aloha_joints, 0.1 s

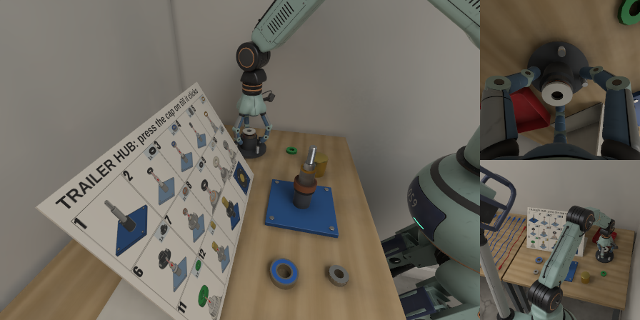R joints 19 42 87 4 43 -135, 518 -187 53, 1 0 -100, -40 92 -1, 71, tips 0 -43 146, 37 22 147, -38 22 147. Torso joints 273. Base. Camera 412 484 418, 17 -81 -56, -98 -21 1
[0.333, 0.737, 1.523, 0.065, 0.744, -2.355, 0.50, 0.000, -0.043, 0.146, 0.037, 0.022, 0.147, -0.038, 0.022, 0.147, 0.273, 0.000, 0.000, 0.000]

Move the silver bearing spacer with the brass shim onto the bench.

[0.333, 0.707, 1.525, 0.063, 0.772, -2.353, 0.51, 0.000, -0.045, 0.147, 0.037, 0.022, 0.147, -0.038, 0.022, 0.147, 0.273, 0.000, 0.000, 0.000]
